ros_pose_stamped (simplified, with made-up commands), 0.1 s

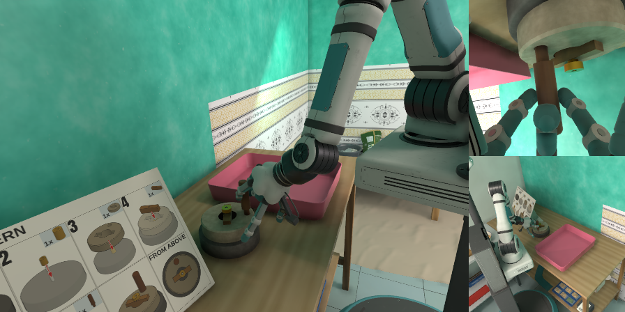R 384 355 137, 79 0 -62, 55 45 70, 83, tips 0 -108 135, 112 -36 129, 12 15 152, 12 -17 93, -18 -5 151. Base. Camera -72 804 489, 69 -63 -34, -70 -71 -10
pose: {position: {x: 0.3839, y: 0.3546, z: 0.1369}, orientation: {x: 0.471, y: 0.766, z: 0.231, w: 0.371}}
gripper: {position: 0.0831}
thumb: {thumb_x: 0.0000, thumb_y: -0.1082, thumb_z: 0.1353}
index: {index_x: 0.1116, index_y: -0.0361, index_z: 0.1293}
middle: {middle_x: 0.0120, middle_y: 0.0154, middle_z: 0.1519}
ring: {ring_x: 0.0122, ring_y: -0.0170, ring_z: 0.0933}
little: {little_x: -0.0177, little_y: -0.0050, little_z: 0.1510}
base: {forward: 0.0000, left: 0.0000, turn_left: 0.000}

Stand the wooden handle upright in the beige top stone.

pose: {position: {x: 0.3829, y: 0.3537, z: 0.1312}, orientation: {x: 0.471, y: 0.766, z: 0.231, w: 0.371}}
gripper: {position: 0.0678}
index: {index_x: 0.1114, index_y: -0.0363, index_z: 0.1295}
middle: {middle_x: 0.0034, middle_y: 0.0075, middle_z: 0.1473}
ring: {ring_x: 0.0124, ring_y: -0.0170, ring_z: 0.0930}
little: {little_x: -0.0092, little_y: 0.0008, little_z: 0.1468}
base: {forward: 0.0001, left: 0.0002, turn_left: 0.000}
